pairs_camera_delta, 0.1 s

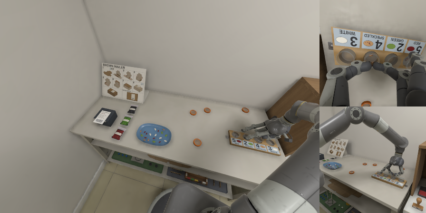R 673 204 782, -13 66 74, -98 -21 2, 2, tips 0 -15 158, 30 105 172, 0 10 161, -30 104 172. Base. Camera 764, 0 -68 -73

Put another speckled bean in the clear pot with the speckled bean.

position x=-1 y=+2 z=+2 rotation rx=+0.3 ry=+0.3 rz=-0.3 grip=-2 thumb thumb_x=+0 thumb_y=+4 thumb_z=-2 index index_x=+0 index_y=-2 index_z=+1 middle middle_x=+0 middle_y=-4 middle_z=-2 ring ring_x=+0 ring_y=-3 ring_z=+1 | base forward=+0 left=+0 turn_left=+0.0
